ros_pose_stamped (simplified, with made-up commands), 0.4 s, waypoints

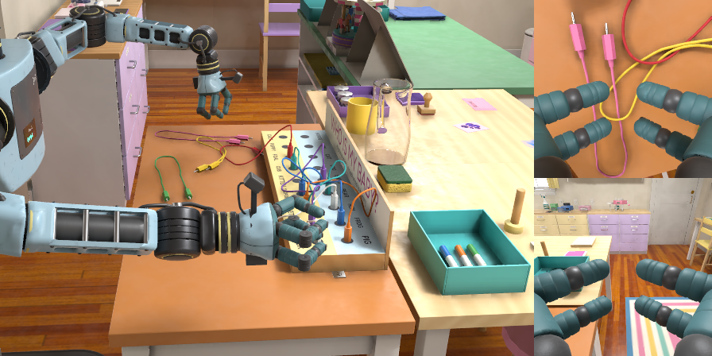R 643 -458 226, 100 0 0, 0 -100 1, 19, tips 19 -18 109, 19 18 109, -19 18 109, -19 -18 109. L 502 434 74, 16 -6 -98, -38 -93 0, 19, tips 19 18 109, 19 -18 109, -19 -18 109, -19 18 110. Base. Camera 461 -1283 696, 10 90 -42, 100 -9 2
right_pose: {position: {x: 0.6426, y: -0.4579, z: 0.2258}, orientation: {x: 0.706, y: 0.001, z: 0.708, w: 0.003}}
right_gripper: {position: 0.0190}
right_thumb: {thumb_x: 0.0186, thumb_y: -0.0176, thumb_z: 0.1095}
right_index: {index_x: 0.0186, index_y: 0.0176, index_z: 0.1090}
right_middle: {middle_x: -0.0186, middle_y: 0.0178, middle_z: 0.1091}
right_ring: {ring_x: -0.0186, ring_y: -0.0179, ring_z: 0.1091}
left_pose: {position: {x: 0.5024, y: 0.4340, z: 0.0742}, orientation: {x: 0.978, y: -0.190, z: 0.086, w: 0.015}}
left_gripper: {position: 0.0194}
left_thumb: {thumb_x: 0.0186, thumb_y: 0.0177, thumb_z: 0.1087}
left_index: {index_x: 0.0186, index_y: -0.0179, index_z: 0.1088}
left_middle: {middle_x: -0.0186, middle_y: -0.0176, middle_z: 0.1090}
left_ring: {ring_x: -0.0186, ring_y: 0.0176, ring_z: 0.1095}
base: {forward: 0.0000, left: 0.0000, turn_left: 0.000}

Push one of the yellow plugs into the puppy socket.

right_pose: {position: {x: 0.6423, y: -0.4579, z: 0.2259}, orientation: {x: 0.706, y: 0.001, z: 0.708, w: 0.003}}
right_gripper: {position: 0.0187}
right_index: {index_x: 0.0186, index_y: 0.0174, index_z: 0.1089}
right_middle: {middle_x: -0.0186, middle_y: 0.0180, middle_z: 0.1091}
right_ring: {ring_x: -0.0186, ring_y: -0.0186, ring_z: 0.1094}
left_pose: {position: {x: 0.5319, y: 0.4342, z: 0.0405}, orientation: {x: 0.974, y: -0.158, z: 0.162, w: 0.024}}
left_gripper: {position: 0.0145}
left_thumb: {thumb_x: 0.0186, thumb_y: 0.0157, thumb_z: 0.1082}
left_index: {index_x: 0.0186, index_y: -0.0138, index_z: 0.1067}
left_middle: {middle_x: -0.0186, middle_y: -0.0132, middle_z: 0.1068}
left_ring: {ring_x: -0.0186, ring_y: 0.0128, ring_z: 0.1071}
